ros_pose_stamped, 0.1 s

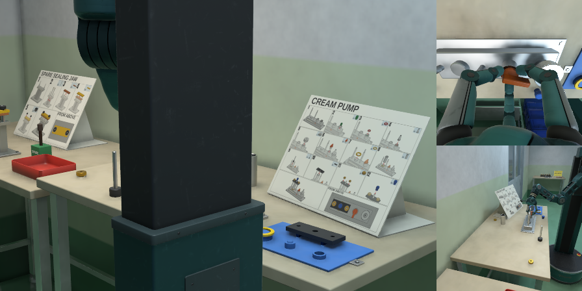R 318 -449 935, 0 0 -100, -88 48 0, 27, tips 0 -20 152, 20 11 152, -19 11 152. Base. Camera -934 682 1397, 72 -66 -22, -67 -74 0
pose: {position: {x: 0.3181, y: -0.4491, z: 0.9349}, orientation: {x: -0.509, y: 0.861, z: -0.001, w: 0.000}}
gripper: {position: 0.0267}
thumb: {thumb_x: 0.0000, thumb_y: -0.0201, thumb_z: 0.1519}
index: {index_x: 0.0196, index_y: 0.0113, index_z: 0.1518}
middle: {middle_x: -0.0192, middle_y: 0.0111, middle_z: 0.1516}
base: {forward: 0.0000, left: 0.0000, turn_left: 0.000}

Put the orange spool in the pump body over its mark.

pose: {position: {x: 0.3181, y: -0.4492, z: 0.9337}, orientation: {x: -0.509, y: 0.861, z: -0.001, w: 0.000}}
gripper: {position: 0.0120}
thumb: {thumb_x: 0.0000, thumb_y: -0.0151, thumb_z: 0.1499}
index: {index_x: 0.0116, index_y: 0.0073, index_z: 0.1488}
middle: {middle_x: -0.0112, middle_y: 0.0071, middle_z: 0.1486}
